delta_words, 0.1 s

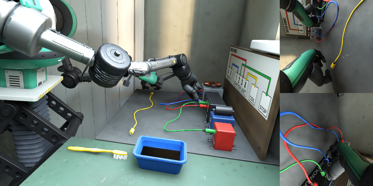R 266 293 766, 58 74 -34, 15 30 94, 2, tips 17 34 106, 19 57 108, 7 46 62, -10 44 55, -22 42 51. L 70 296 955, 18 76 62, -96 1 27, 14, tips 17 -26 106, 17 -67 108, 7 -43 74, -10 -40 66, -22 -39 60. Base. Camera 329, 0 32 95, 100 -1 0

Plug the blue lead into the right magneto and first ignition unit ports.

R near 1 close 2t502507496i501493496m500500501r500500499l501499500 L right 0 tipaway 0t500500500i500499500m500500500r500500499l500500500 B500500500
